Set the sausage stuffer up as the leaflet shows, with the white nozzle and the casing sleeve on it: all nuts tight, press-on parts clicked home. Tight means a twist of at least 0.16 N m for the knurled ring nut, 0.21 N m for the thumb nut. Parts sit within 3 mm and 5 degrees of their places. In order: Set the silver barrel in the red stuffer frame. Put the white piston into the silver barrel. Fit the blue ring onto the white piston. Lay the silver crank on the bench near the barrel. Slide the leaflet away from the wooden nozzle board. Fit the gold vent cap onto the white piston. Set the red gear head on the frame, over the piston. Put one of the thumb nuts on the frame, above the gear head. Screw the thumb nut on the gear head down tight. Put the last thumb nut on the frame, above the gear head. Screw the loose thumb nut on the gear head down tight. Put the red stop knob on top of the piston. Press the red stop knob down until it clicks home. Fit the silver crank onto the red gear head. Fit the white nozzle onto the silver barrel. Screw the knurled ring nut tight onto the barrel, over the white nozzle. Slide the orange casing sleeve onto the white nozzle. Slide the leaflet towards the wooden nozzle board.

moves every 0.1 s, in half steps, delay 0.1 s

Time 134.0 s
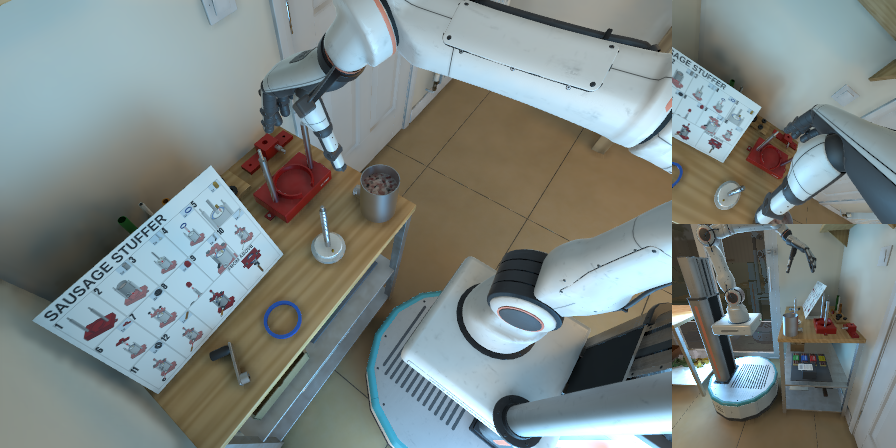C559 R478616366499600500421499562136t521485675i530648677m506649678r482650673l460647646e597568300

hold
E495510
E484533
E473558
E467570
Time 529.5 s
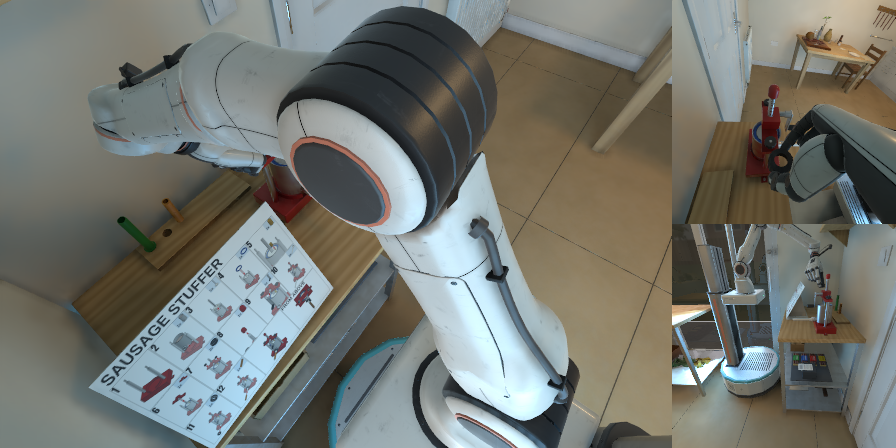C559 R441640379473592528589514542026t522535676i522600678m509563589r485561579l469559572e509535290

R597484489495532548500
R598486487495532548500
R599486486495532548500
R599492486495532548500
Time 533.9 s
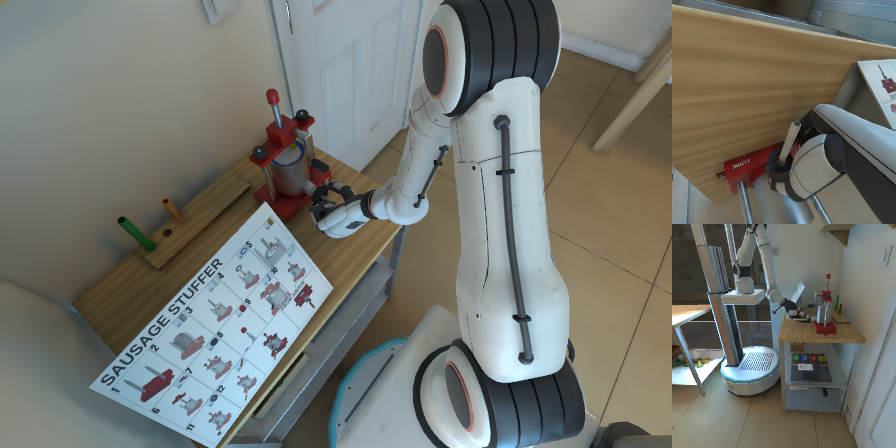C559 R479695393444525579456571446026t522535676i522600678m509563589r485561579l469559572e532553330

hold
hold
R497498501502502501500
R494496503
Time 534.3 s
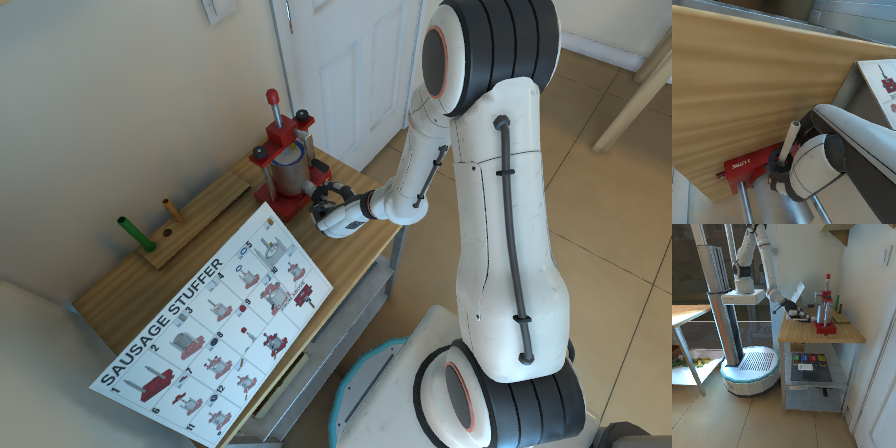C559 R479695393444525579456572446026t522535676i522600678m509563589r485561579l469559572e532553330

R491496504500502500500
R492496507
R493498505
R493500505
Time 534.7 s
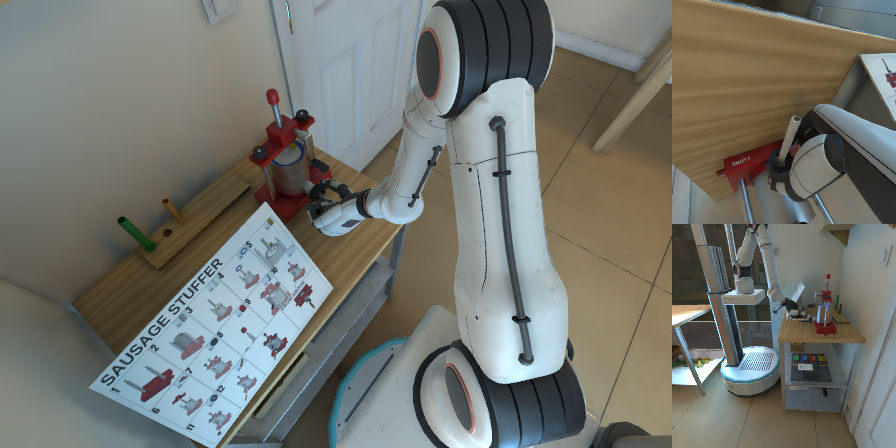C559 R478694394445525580455572447026t522535676i522600678m509563589r485561579l469559572e531553330

R493500505
R493498505
R493498505
R501498498
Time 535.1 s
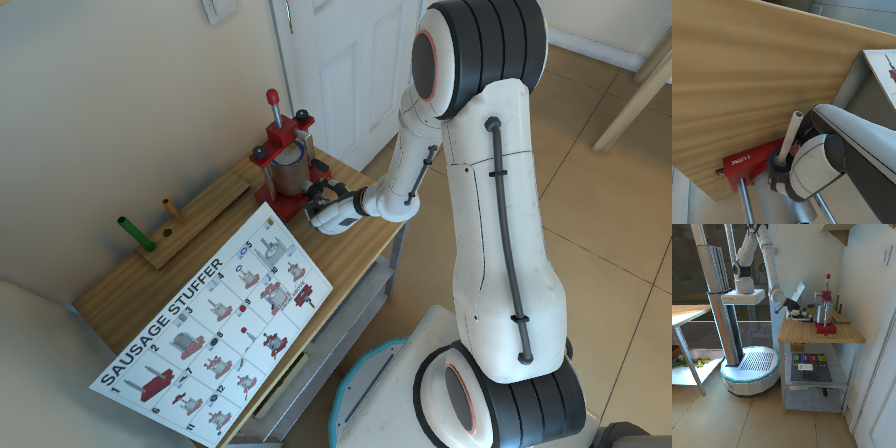C559 R476694395445525580455572447026t522535676i522600678m509563589r485561579l469559572e530553330

hold
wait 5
R499498502
R498498503502500501500t501518496i502484497
R501498498500500500500
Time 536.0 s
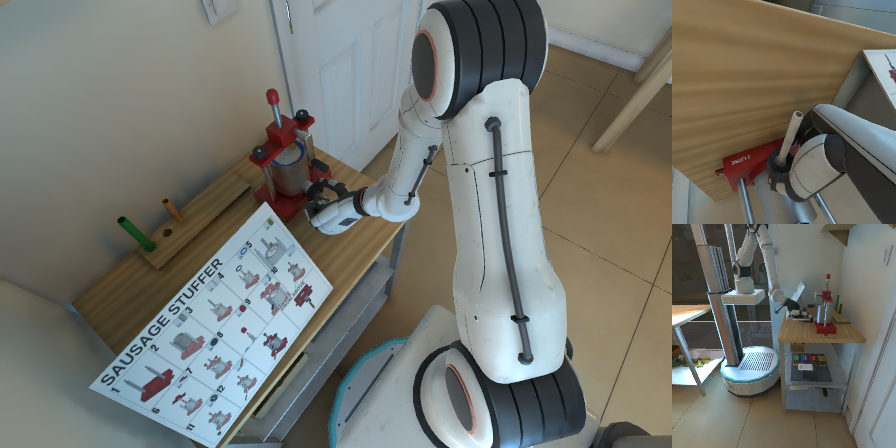C559 R476694395445525580455572447026t522535676i522600678m509563589r485561579l469559572e530553330

hold
hold
R500498500502500501500
hold
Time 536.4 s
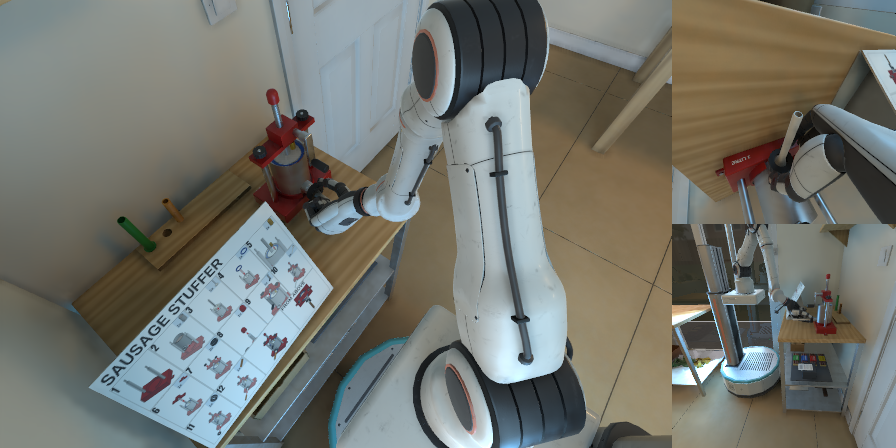C559 R476694395445525580455571446026t522535676i522600678m509563589r485561579l469559572e530553330

hold
R502496501489502510500
R501496503476502521500
R501496503471500525500
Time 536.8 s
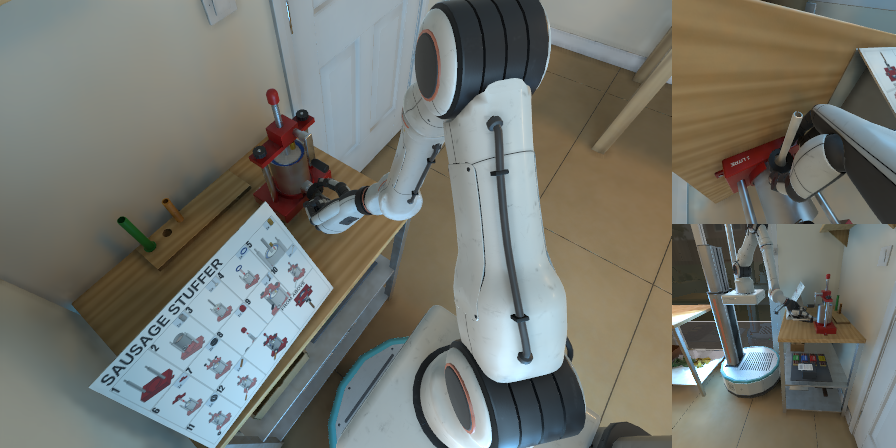C559 R476694395444526579451566443025t521535676i522600678m509563589r485561579l469559572e531554330

R502496504471498525500
R502496504471500525500
R501496503475500523500
R500498500485500514500
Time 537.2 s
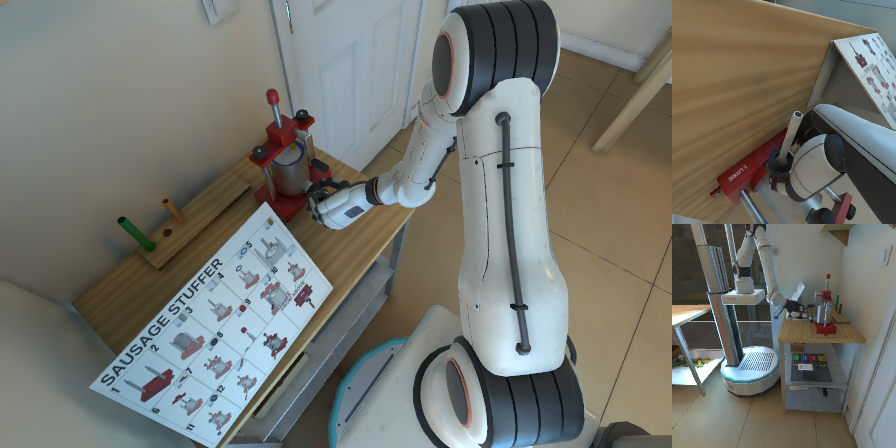C559 R476694395439533572442543431025t521535676i522600678m509563589r485561579l469559572e536558335

R500498500
R500498500501500503500
hold
hold
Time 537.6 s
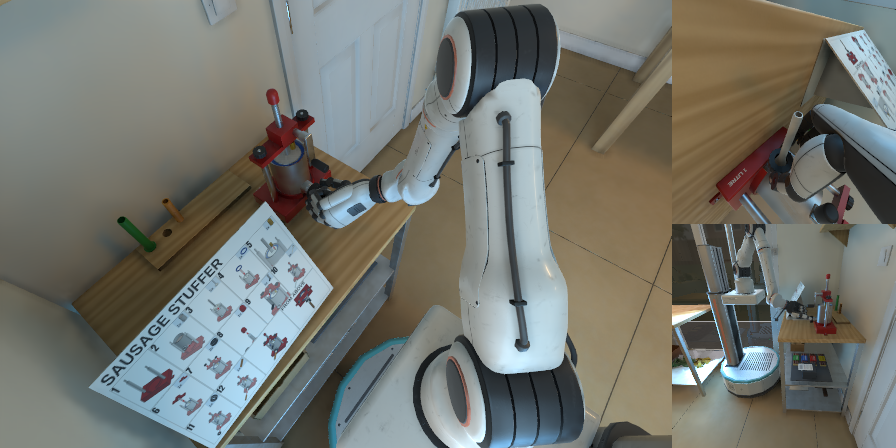C559 R476694395437533570440537429025t521536676i522600678m509563589r485561579l469559572e538560337

Rt502512497i501487497
Rt500504499i500496499
Rt500499500i500501500
Rt500499500i500501500
Rt500498500i500501500
Rt500498500i500501500
Ri500501500
hold
R499498497504500498500
R499496497518500485500t500499500m500500501r500500501l500500501
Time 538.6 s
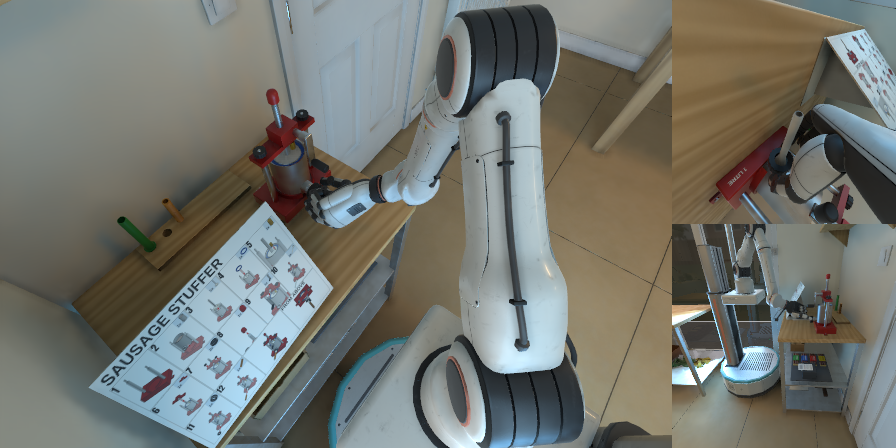C559 R476694396437533571440537429030t521532676i522604678m509563589r485561579l469559572e538560337

R499492497535500472500t500498500m500499503r501499502l500499502
R499492497542500464500i500499500m500499505r501499502l500498503
R500492496538500467500i500497500r500499502l500498503
R500482493524502479500r500499502l500500502
